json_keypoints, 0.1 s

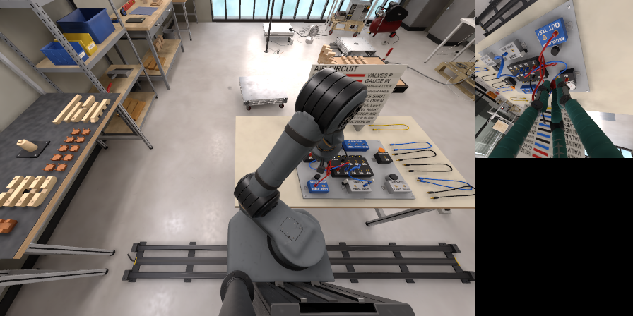R 413 -233 212, 26 -41 -88, -31 82 -47, 15. Base. Head 0 57. Camera 9 170 841, 54 0 -84, 0 -100 0
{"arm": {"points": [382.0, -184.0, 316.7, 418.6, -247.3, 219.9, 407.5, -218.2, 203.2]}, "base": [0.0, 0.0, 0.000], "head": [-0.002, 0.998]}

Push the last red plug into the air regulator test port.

{"arm": {"points": [360.0, -196.6, 313.8, 403.3, -251.2, 215.6, 394.8, -236.2, 205.5]}, "base": [0.0, 0.1, 0.000]}
